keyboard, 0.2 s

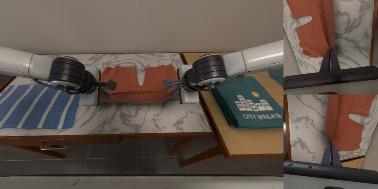R 155 399 320, -1 89 46, -2 -46 89, 4. L -173 399 312, -1 89 46, 2 46 -89, 4. Base. Head 0 52. Camera 684, 0 79 62, 100 0 0

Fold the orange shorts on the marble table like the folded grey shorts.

R> d1 f22 s19 k2 x1 L> d1 f23 s19 k2 x4
